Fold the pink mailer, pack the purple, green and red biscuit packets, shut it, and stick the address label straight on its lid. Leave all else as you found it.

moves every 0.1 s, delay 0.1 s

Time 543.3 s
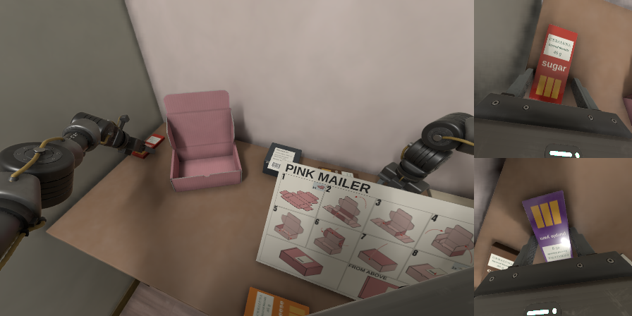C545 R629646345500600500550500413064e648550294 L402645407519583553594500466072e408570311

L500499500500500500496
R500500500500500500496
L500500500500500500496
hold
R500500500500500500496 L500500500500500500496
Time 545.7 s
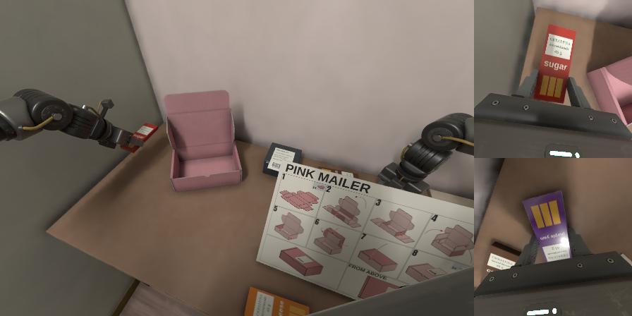C545 R629646345500600500550500413057e648550294 L407615388518580557593506463057e373550293

L516454463501504503500
L519455463501505503500
L523456464500506503506
L528459465499507504500
L535464468497508505500
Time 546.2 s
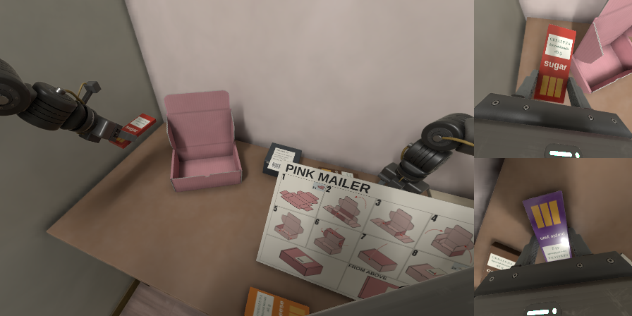C545 R629646345500600500550500413057e648550294 L416592370518580557589512455056e365536283

L544473473494511506500e522468512
Re500499500 L553486480491515507500e534470523
L558502489489518509500
L557517499488521509500
L553529505488522508500
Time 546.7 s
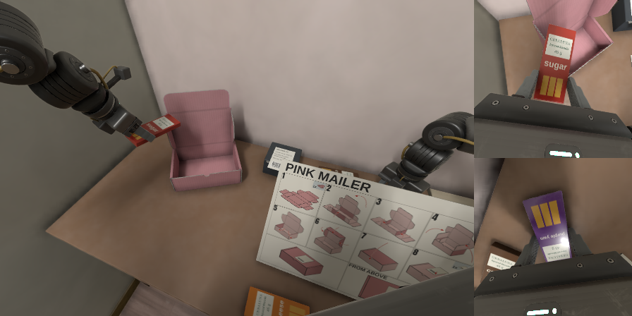C545 R629645345500600500550500413057e648549294 L440584360520588542573515434056e376522290

L549536510489523507500
L545538512490523506500
L542541514491524505500
L537541516492522504500
L532540518493520503500
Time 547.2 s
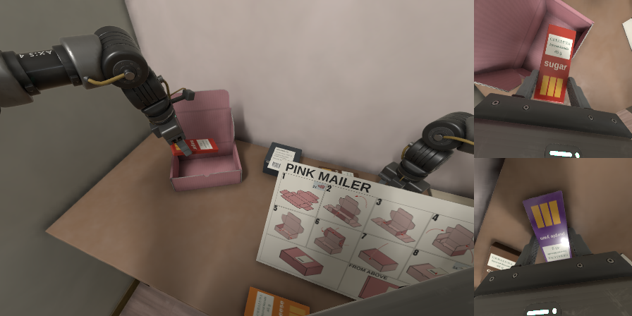C545 R629645345500600500550500413057e648549294 L463603365521596516539507408056e404526308

R500500500 L524536518495517502500
L516529518497512501500
L509520515498507500500
L503509509499503500500
hold
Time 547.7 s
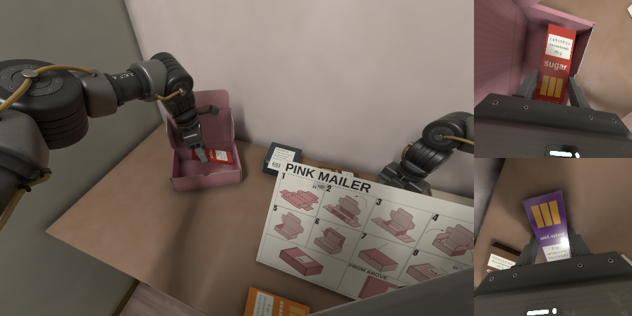C545 R629645345500600500550500413057e648549294 L473618373521598503518499402056e429536316

hold
hold
R490486503502500502500 L500511502500500502500
R478473507504501505500 L500523504500500504500
R464466511506501508500 L501531504499500505500
